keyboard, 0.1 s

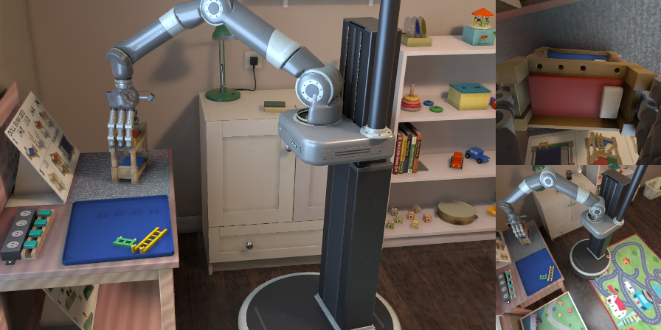R -420 772 1920, -1 100 1, -10 0 -99, 152, tips 0 -95 174, 30 91 177, 0 83 178, -30 91 177. Base. Camera 933, 0 42 91, 100 -1 0

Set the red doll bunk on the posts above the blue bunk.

> r3 x11 thumb 0 -15 -6 index 0 9 -2 middle 0 12 -2 ring 0 8 -2
